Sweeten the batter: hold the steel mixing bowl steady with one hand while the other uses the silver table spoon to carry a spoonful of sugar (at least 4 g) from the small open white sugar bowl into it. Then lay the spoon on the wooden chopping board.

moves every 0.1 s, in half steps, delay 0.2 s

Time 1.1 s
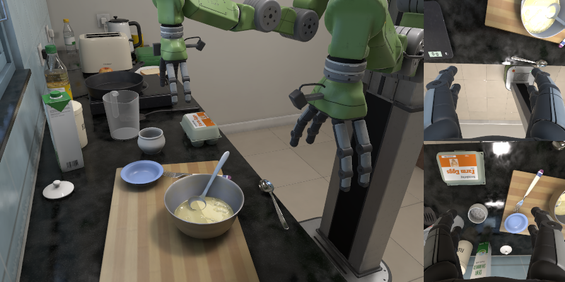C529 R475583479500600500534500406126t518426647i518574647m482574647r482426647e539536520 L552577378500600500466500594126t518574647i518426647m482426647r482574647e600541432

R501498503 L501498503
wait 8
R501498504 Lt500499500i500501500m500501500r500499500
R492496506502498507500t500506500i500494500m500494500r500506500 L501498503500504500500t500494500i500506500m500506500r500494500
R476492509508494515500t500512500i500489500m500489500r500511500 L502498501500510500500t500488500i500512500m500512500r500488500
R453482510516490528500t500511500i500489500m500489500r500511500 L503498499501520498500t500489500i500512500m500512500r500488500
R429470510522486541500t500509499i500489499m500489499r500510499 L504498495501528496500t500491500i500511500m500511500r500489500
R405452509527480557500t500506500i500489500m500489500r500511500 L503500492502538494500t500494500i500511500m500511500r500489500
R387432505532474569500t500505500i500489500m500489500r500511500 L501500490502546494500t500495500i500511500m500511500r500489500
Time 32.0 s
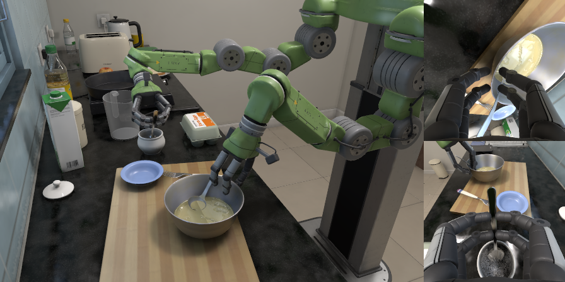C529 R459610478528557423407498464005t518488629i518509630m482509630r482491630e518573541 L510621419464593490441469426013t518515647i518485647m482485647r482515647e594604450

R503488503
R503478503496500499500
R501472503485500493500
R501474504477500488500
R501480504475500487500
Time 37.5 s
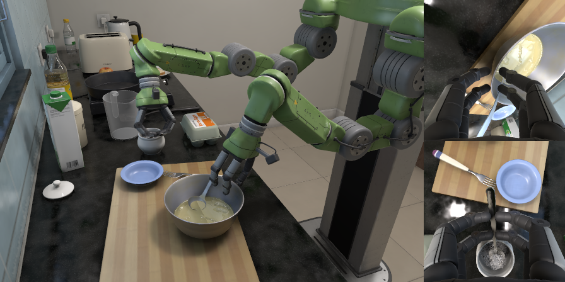C529 R461619474512590457407494463005t518487630i518509629m482508630r482490631e525574529 L510621419464593490441469426013t518515647i518485647m482485647r482515647e594604450

R510504489525500513500i500498499m500498499r500504498
R510506489525500513500
R508504488523500512500
R508502488522500511500
R511502487522500511500
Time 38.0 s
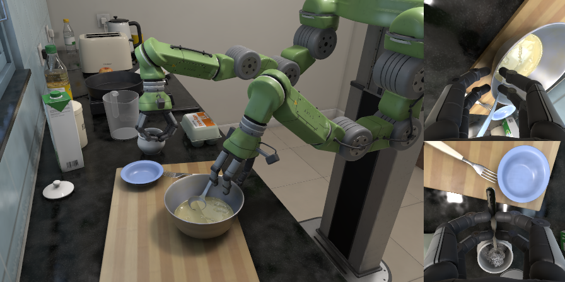C529 R462621472502597477408493462005t518488630i518509629m482508630r482491631e528574522 L511621419464593490441469426013t518515647i518485647m482485647r482515647e594605449

R510506489523500512500
R508506490527500513500
R507508492529500514500
R506508494529500514500
R505508497531500514500
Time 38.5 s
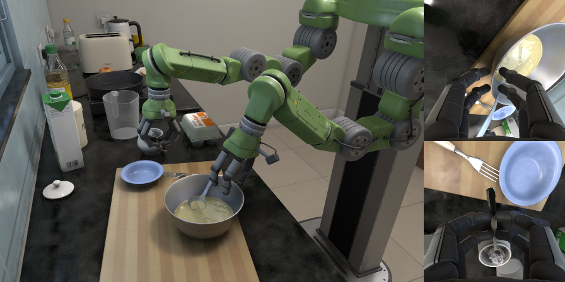C529 R463623469493600498409492460005t518488630i518509629m482508630r482491631e531573513 L511621419464593490441469426013t518515647i518485647m482485647r482515647e594605449

R504504499530500516500
R504504501525500513500
R503502503518500510500
R503500505511500506500
hold
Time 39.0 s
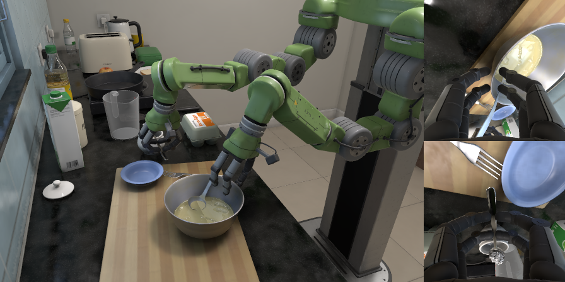C529 R463625468481595523410492458005t518488630i518509629m482508630r482491631e534572504 L511621418464593490441469426013t518515647i518485647m482485647r482515647e594605449

hold
hold
hold
hold
hold
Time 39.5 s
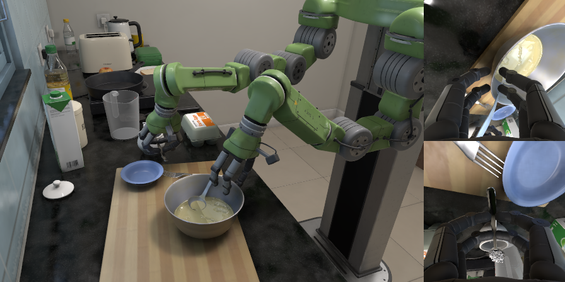C529 R463625468479594528410492458005t518488630i518509629m482508630r482491631e534572503 L511621418464593490441469426013t518515647i518485647m482485647r482515647e594605449

R503498505
hold
Rt500503498i500498500r500504497
hold
hold
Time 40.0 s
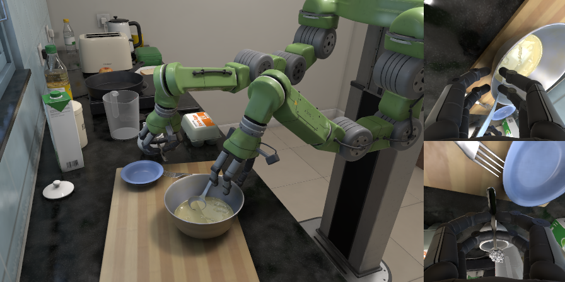C529 R463625469479594528410492458005t518488630i518509629m482508630r482491631e534572503 L511621418464593490441469426013t518515647i518485647m482485647r482515647e594605449

hold
hold
hold
hold
hold
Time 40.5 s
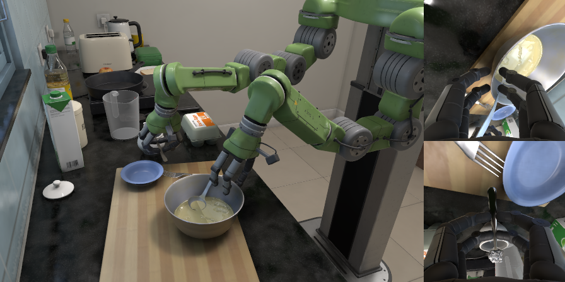C529 R463625469479594528410492458005t518488629i518510630m482509630r482491630e534572503 L511621418464593490441469426013t518515647i518485647m482485647r482515647e594605449

hold
Lt500496500i500503500m500503500r500497500
Lt500495500i500505500m500505500r500495500
Re500504500 Lt500495500i500505500m500505500r500495500
Lt500495500i500505500m500505500r500495500
Lt500495500i500505500m500505500r500495500
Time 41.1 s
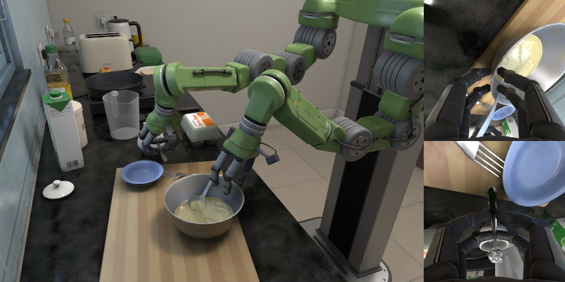C529 R463625469479594528410492458005t518488629i518510630m482509630r482491630e534572503 L511621418464593490441469426007t518511647i518488647m482488647r482512647e594605449

R501496503 Lt500495500i500505500m500505500r500495500
Lt500498498i500504498m500504498r500497498
R503496503e498506499 Lt500497498i500505497m500505497r500496497e496498499
R503494503e498510499 Le498496499
R503492503 Li500504498m500504498
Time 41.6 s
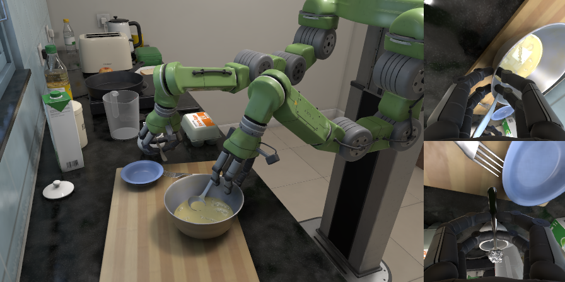C529 R463625469479594528410492458005t518488629i518510630m482509630r482491630e534572503 L511621418464593490441469426000t518508647i518491647m482492647r482508647e593605449

R503488503 Lr500497499
R505490504i500496498r500503498
R503490503500498500500
R504488499500494500500
R507488498500490500500
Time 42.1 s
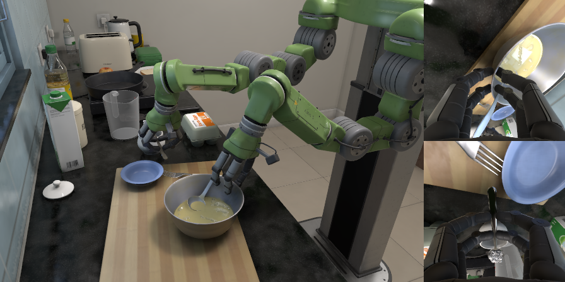C529 R463623469479594528410492458005t518488629i518510630m482509630r482491630e534573503 L511621418464593490441469426000t518507647i518491647m482492647r482508646e594604450

R510488495500484500500
R513488494498478499500
R514490490498474499500
R515490488500470500500
R515488486500466500500
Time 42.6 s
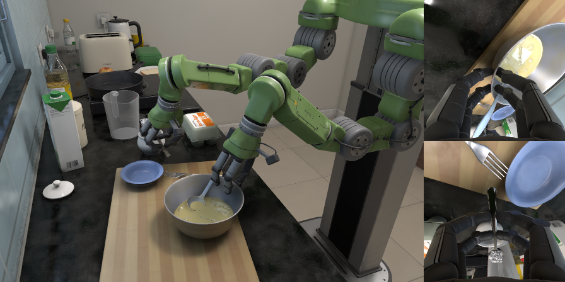C529 R464621467476594524415492448005t518488629i518510630m482509630r482491630e536575503 L511622418464593490441469426000t518507647i518491647m482492647r482508646e594604450

R516488484500464500500
R515490486500464500500
R513490485498464499500
R513490487499464497500
R513490487501464498500
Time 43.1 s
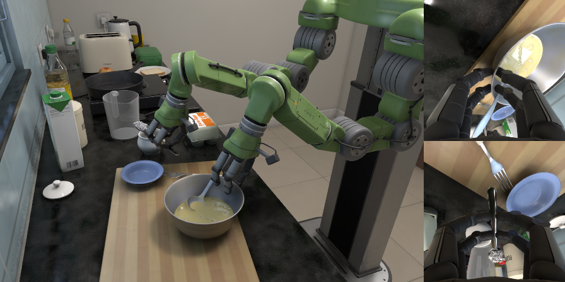C529 R467618462470594516435492425005t518488629i518510630m482509630r482491630e540581504 L511621418464593490441469426000t518507647i518491647m482492647r482508646e594604450

R513490487500466500500
R511490485498466499500
R511490487498466499500
R511490487501466498500
R510492489501464498500
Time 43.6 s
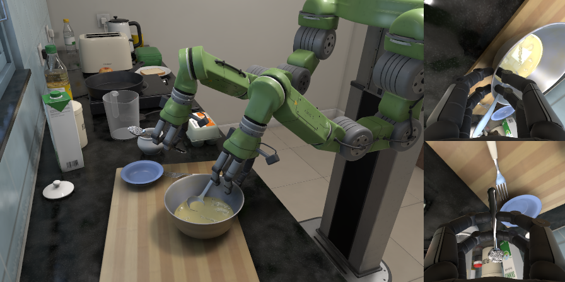C529 R470616457468594504465492407005t518488629i518510630m482509630r482491630e542585505 L511621418464593490441469426000t518507647i518491647m482492647r482508646e594604450

R511492487500464500500
R511492487498464499500
R511492487498464499500
R510492489500464500500
R511494487501464498500
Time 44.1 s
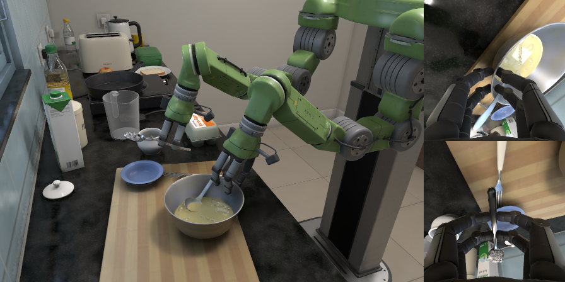C529 R472614453469595493496492400005t518488629i518510630m482509630r482491630e543587506 L511621418464593490441469426000t518507647i518491647m482492647r482508646e594604450

R511492487501464498500
R511492487500464500500
R511494487500464500500
R511494487499464497500
R511494487499464497500
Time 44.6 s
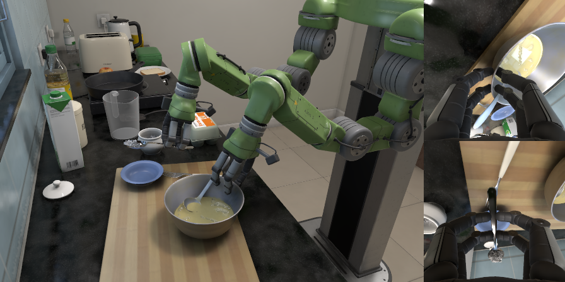C529 R475613449473595484529492404005t518488629i518510630m482509630r482491630e542587506 L511622418464593490441469426000t518507647i518491647m482492647r482508646e594604450

R511496487500464500500
R511496487500464500500
R511496487500462500500
R513496487500462500500
R513496487500464500500
